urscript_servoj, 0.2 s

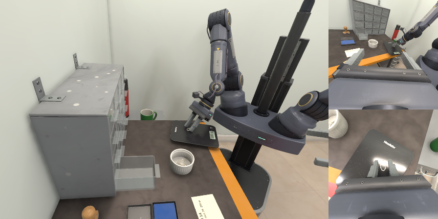R joints -6 23 -1 134 -106 33 122, 425 -237 784, 51 -22 -83, -39 -92 0, 28. L joints 20 27 -3 95 59 82 60, 488 183 966, 19 -96 -21, -97 -22 13, 110. Torso joints 390. Camera 1051 51 1256, -70 -51 -50, -62 78 8
servoj([-0.0963, 0.4006, -0.0123, 2.3449, -1.8543, 0.5820, 2.1269]) # right
rq_move(190) # right
servoj([0.3493, 0.4698, -0.0548, 1.6652, 1.0334, 1.4282, 1.0515]) # left
rq_move(0) # left
set_torso([0.390])

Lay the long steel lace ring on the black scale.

servoj([-0.0992, 0.3944, -0.0134, 2.3407, -1.8333, 0.5774, 2.1046]) # right
servoj([0.3492, 0.4693, -0.0548, 1.6646, 1.0334, 1.4286, 1.0525]) # left
